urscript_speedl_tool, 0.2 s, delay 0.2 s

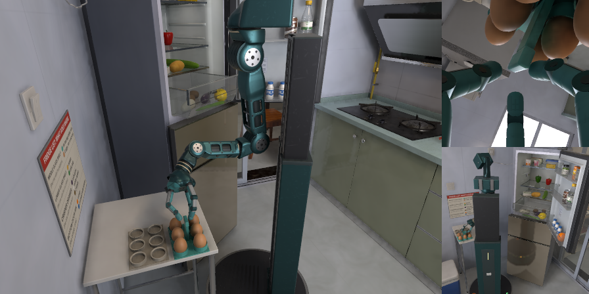R -125 605 759, 21 65 -73, 96 1 29, 32, tips 0 -25 152, 21 12 152, -21 12 152. Base. Camera 1529, -1 42 91, 100 2 0

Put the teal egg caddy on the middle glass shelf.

speedl(in_tool([0.015, -0.001, 0.020, 0.00, 0.00, 0.00]), a=5)
rq_move(198)
set_thumb([0.000, 0.000, 0.000])
set_index([0.000, 0.000, 0.000])
set_middle([0.000, 0.000, 0.000])
set_base([0.000, 0.000, 0.00])
